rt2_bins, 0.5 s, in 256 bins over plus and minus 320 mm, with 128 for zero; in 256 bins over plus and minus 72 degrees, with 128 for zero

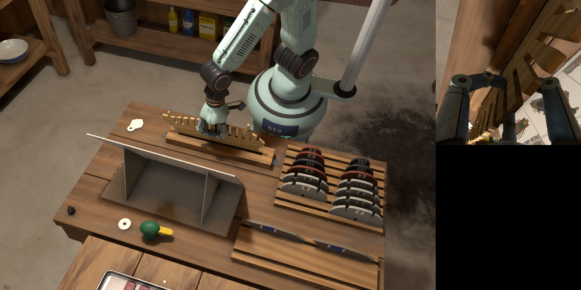R 288 -204 934, 3 0 -100, 100 0 3, 4, tips 0 -13 133, 5 6 131, -6 6 131. Base. Camera 1077 29 1882, -61 -17 -77, -29 96 2

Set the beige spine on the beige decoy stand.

0 128 129 123 126 128 128 255 128 128 128 128 128 128 128 128 128 128 128 128
